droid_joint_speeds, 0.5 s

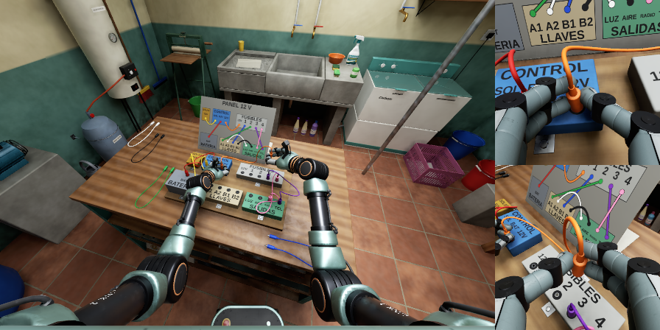R joints 16 -6 94 28 -55 50, 675 -100 209, 77 45 -45, 53 -84 7, 4, tips 0 -11 145, 12 8 146, -12 13 146. L joints 22 -7 63 19 -28 51, 725 125 81, 84 -24 -49, -35 -92 -15, 4, tips 0 10 144, 12 -9 146, -12 -13 146. Torso joints 837. Base. Head 0 48. Camera 130 -1 747, 67 0 -74, 0 -100 0

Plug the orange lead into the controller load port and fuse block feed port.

[-0.01, 0.00, 0.02, 0.00, -0.01, 0.00, 1.00, 0.000, 0.000, 0.000, 0.000, 0.000, 0.000, 0.000, 0.000, 0.000, -0.07, 0.00, 0.16, -0.04, -0.08, 0.04, 0.79, 0.000, 0.047, 0.014, 0.000, -0.040, 0.009, 0.000, -0.034, 0.009, 0.001, 0.000, 0.000, 0.000, 0.00, 0.00]
